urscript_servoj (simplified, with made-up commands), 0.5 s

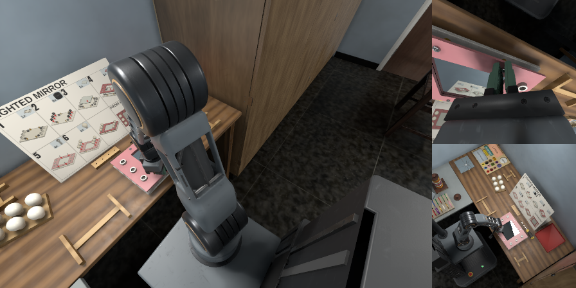R joints 13 13 138 1 29 133, 353 -68 831, 0 1 -100, -55 84 1, 8. Torso joints 435. Base. Head -55 53. Camera -17 106 1454, 35 -50 -80, -82 -57 0
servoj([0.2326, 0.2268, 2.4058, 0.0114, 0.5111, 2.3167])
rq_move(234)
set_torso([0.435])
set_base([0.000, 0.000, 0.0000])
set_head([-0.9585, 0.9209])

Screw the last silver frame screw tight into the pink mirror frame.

servoj([0.2336, 0.2257, 2.4077, 0.0129, 0.5085, 2.4051])
rq_move(194)
set_head([-0.9572, 0.9208])
